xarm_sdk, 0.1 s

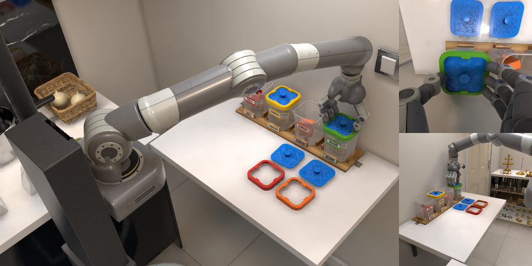R 761 -287 165, 1 2 -100, 3 100 2, 77, tips 0 -51 176, 30 49 177, 0 49 177, -30 48 178. Camera -301 -829 1193, 46 58 -67, 71 -70 -11
arm.set_servo_cartesian([761.2, -286.6, 165.4, 179.1, 0.7, 178.3])
arm.set_gripper_position(429)
arm.move_thumb(0.0, -51.3, 175.7)
arm.move_index(30.3, 48.6, 176.9)
arm.move_middle(0.0, 48.9, 177.3)
arm.move_ring(-30.3, 48.4, 177.5)

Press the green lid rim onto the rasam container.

arm.set_servo_cartesian([761.1, -286.6, 139.6, 179.9, 0.1, 178.3])
arm.set_gripper_position(433)
arm.move_thumb(0.0, -51.6, 175.8)
arm.move_index(30.3, 49.4, 177.8)
arm.move_middle(0.0, 49.3, 178.2)
arm.move_ring(-30.3, 49.3, 178.0)
